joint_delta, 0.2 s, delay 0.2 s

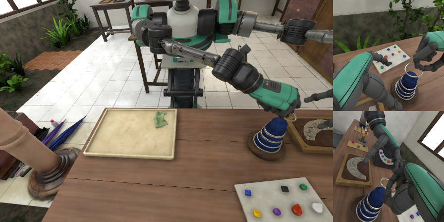R joints 109 -24 -91 21 132 -46 -33, 605 300 170, -4 38 -93, 39 86 33, 0, tips 18 39 107, 19 52 108, 7 45 63, -10 43 56, -22 42 51. L joints 85 70 -55 71 115 -69 3, 610 394 173, -5 -61 -79, -100 8 1, 96, tips 12 14 122, 21 -92 126, 4 -131 118, -15 -133 108, -36 -120 90. Torso joints 162. Base. Camera 951 39 515, -70 -14 -70, -11 99 -9

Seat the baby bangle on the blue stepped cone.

R487513495526488518514500t502518489i504483486m500500500r500500501l500500500 L499500500500500501500499t500499500i500500500r500500500l500500500 B500500500
